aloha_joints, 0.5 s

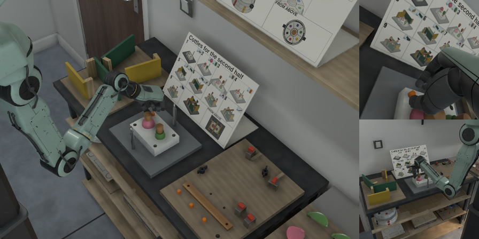R joints -9 4 111 -22 -80 32, 599 15 92, 6 -3 -100, 90 -44 7, 9, tips 20 35 149, 21 77 150, 8 51 87, -13 49 79. Torso joints 764. Camera -315 -942 1434, 51 46 -73, 67 -75 0
[-0.148, 0.062, 1.936, -0.385, -1.389, 0.555, 0.08, 0.020, 0.035, 0.149, 0.021, 0.077, 0.150, 0.008, 0.051, 0.087, -0.013, 0.049, 0.079, 0.764]

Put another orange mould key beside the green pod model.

[-0.057, 0.089, 2.150, -0.386, -1.614, 0.465, 0.09, 0.020, 0.036, 0.149, 0.020, 0.077, 0.150, 0.008, 0.052, 0.089, -0.013, 0.049, 0.079, 0.764]
